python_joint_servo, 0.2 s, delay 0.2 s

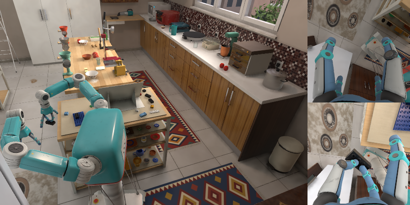R joints 100 74 -81 108 -73 87 73, 478 -267 202, 1 0 -100, -95 32 -1, 8, tips 0 -10 123, 86 0 116, 0 11 123, -86 0 116. L joints 119 34 -82 80 -64 92 -19, 485 39 267, 0 0 -100, 0 -100 0, 126, tips 0 73 123, 73 0 123, 0 -73 123, -73 0 123. Torso joints 341. Base. Camera -211 961 1202, -6 -83 -56, -100 4 4
right.servo_j([1.752, 1.292, -1.408, 1.879, -1.272, 1.522, 1.272])
right.gripper.move(0.008)
right.move_thumb(0.000, -0.010, 0.123)
right.move_index(0.086, 0.000, 0.116)
right.move_middle(0.000, 0.011, 0.123)
right.move_ring(-0.086, 0.000, 0.116)
left.servo_j([2.073, 0.590, -1.440, 1.399, -1.117, 1.602, -0.333])
left.gripper.move(0.126)
left.move_thumb(0.000, 0.073, 0.123)
left.move_index(0.073, 0.000, 0.123)
left.move_middle(0.000, -0.073, 0.123)
left.move_ring(-0.073, 0.000, 0.123)
torso.move(0.341)
base.move(0.000, 0.000, 0.000)

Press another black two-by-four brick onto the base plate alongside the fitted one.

right.servo_j([1.734, 1.207, -1.426, 1.751, -1.281, 1.529, 1.220])
right.gripper.move(0.000)
right.move_thumb(0.000, -0.006, 0.121)
right.move_index(0.085, 0.000, 0.116)
right.move_middle(0.000, 0.006, 0.120)
right.move_ring(-0.085, 0.000, 0.116)
left.servo_j([2.032, 0.554, -1.455, 1.281, -1.129, 1.613, -0.427])
base.move(-0.105, 0.003, -0.029)
